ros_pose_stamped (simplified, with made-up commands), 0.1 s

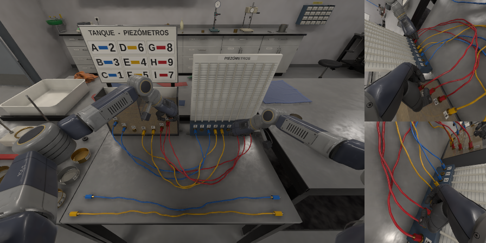R 630 -302 71, 43 -28 -86, 19 96 -22, 6, tips 17 32 107, 18 63 108, 6 44 74, -10 41 66, -22 39 59. L 626 72 179, 32 19 -93, -9 98 17, 7, tips 18 -31 107, 18 -62 107, 7 -43 74, -10 -40 66, -21 -39 60. Base. Head 0 41. Camera 120 -2 621, 75 0 -66, 0 -100 0
right_pose: {position: {x: 0.6300, y: -0.3023, z: 0.0706}, orientation: {x: 0.069, y: 0.962, z: -0.130, w: 0.231}}
right_gripper: {position: 0.0063}
right_thumb: {thumb_x: 0.0174, thumb_y: 0.0318, thumb_z: 0.1067}
right_index: {index_x: 0.0177, index_y: 0.0626, index_z: 0.1080}
right_middle: {middle_x: 0.0065, middle_y: 0.0436, middle_z: 0.0743}
right_ring: {ring_x: -0.0102, ring_y: 0.0408, ring_z: 0.0655}
right_little: {little_x: -0.0216, little_y: 0.0394, little_z: 0.0591}
left_pose: {position: {x: 0.6261, y: 0.0718, z: 0.1789}, orientation: {x: -0.029, y: 0.982, z: 0.091, w: 0.165}}
left_gripper: {position: 0.0066}
left_thumb: {thumb_x: 0.0175, thumb_y: -0.0313, thumb_z: 0.1067}
left_index: {index_x: 0.0181, index_y: -0.0625, index_z: 0.1075}
left_middle: {middle_x: 0.0066, middle_y: -0.0434, middle_z: 0.0737}
left_ring: {ring_x: -0.0096, ring_y: -0.0404, ring_z: 0.0660}
left_little: {little_x: -0.0213, little_y: -0.0392, little_z: 0.0596}
base: {forward: 0.0000, left: 0.0000, turn_left: 0.000}
head: {pan: 0.000, tilt: 0.720}

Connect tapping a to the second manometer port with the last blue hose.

right_pose: {position: {x: 0.5951, y: -0.3094, z: 0.0740}, orientation: {x: 0.129, y: 0.958, z: -0.159, w: 0.201}}
right_gripper: {position: 0.0064}
right_thumb: {thumb_x: 0.0173, thumb_y: 0.0319, thumb_z: 0.1067}
right_index: {index_x: 0.0180, index_y: 0.0630, index_z: 0.1078}
right_middle: {middle_x: 0.0064, middle_y: 0.0438, middle_z: 0.0738}
right_little: {little_x: -0.0210, little_y: 0.0390, little_z: 0.0595}
left_pose: {position: {x: 0.5902, y: 0.1080, z: 0.1767}, orientation: {x: -0.091, y: 0.976, z: 0.132, w: 0.146}}
left_gripper: {position: 0.0065}
left_thumb: {thumb_x: 0.0178, thumb_y: -0.0306, thumb_z: 0.1070}
left_index: {index_x: 0.0181, index_y: -0.0622, index_z: 0.1075}
left_middle: {middle_x: 0.0066, middle_y: -0.0434, middle_z: 0.0733}
left_ring: {ring_x: -0.0096, ring_y: -0.0404, ring_z: 0.0656}
left_little: {little_x: -0.0212, little_y: -0.0393, little_z: 0.0597}
head: {pan: -0.003, tilt: 0.719}
